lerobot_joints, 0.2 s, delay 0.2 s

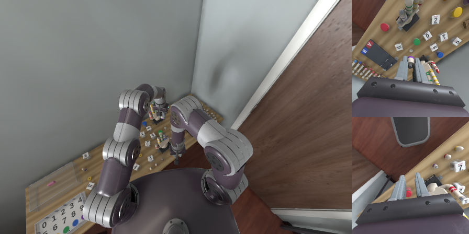R joints -28 22 55 101 -4 2 34, 295 -64 152, 0 0 -100, 2 100 0, 26. L joints -21 63 -11 78 -1 50 -2, 550 6 272, 1 1 -100, 39 92 1, 18. Torso joints 853. Base. Camera 18 -12 941, 60 -9 -79, -15 -99 0
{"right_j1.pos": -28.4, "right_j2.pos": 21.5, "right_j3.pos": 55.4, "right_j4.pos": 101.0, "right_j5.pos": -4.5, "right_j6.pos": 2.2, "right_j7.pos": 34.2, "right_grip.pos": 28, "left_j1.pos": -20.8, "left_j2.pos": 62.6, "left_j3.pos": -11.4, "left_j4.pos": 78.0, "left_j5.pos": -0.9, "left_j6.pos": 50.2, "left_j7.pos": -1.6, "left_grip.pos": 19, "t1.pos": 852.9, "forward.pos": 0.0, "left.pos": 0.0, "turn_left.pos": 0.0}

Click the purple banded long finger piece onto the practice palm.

{"right_j1.pos": -28.4, "right_j2.pos": 21.8, "right_j3.pos": 55.2, "right_j4.pos": 101.1, "right_j5.pos": -4.2, "right_j6.pos": 2.2, "right_j7.pos": 33.9, "right_grip.pos": 28, "left_j1.pos": -26.2, "left_j2.pos": 55.8, "left_j3.pos": -5.3, "left_j4.pos": 93.7, "left_j5.pos": -1.0, "left_j6.pos": 35.7, "left_j7.pos": -23.5, "left_grip.pos": 1, "t1.pos": 852.9, "forward.pos": 0.1, "left.pos": 0.0, "turn_left.pos": 0.0}
